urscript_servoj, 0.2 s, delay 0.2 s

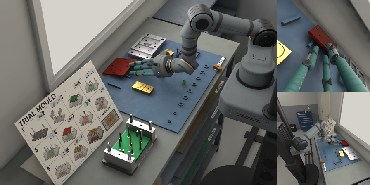R joints 80 -111 64 117 54 -79 114, 618 -2 39, 91 -2 -41, 41 -2 91, 31. Torso joints 782. Base. Camera -127 1411 1331, 34 -66 -67, -89 -45 -1
servoj([1.3951, -1.9407, 1.1178, 2.0397, 0.9490, -1.3702, 1.9841])
rq_move(193)
set_torso([0.782])
set_base([0.000, 0.000, 0.0000])

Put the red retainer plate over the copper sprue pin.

servoj([1.4144, -1.9527, 1.2045, 1.9543, 0.9773, -1.4653, 2.0199])
rq_move(187)
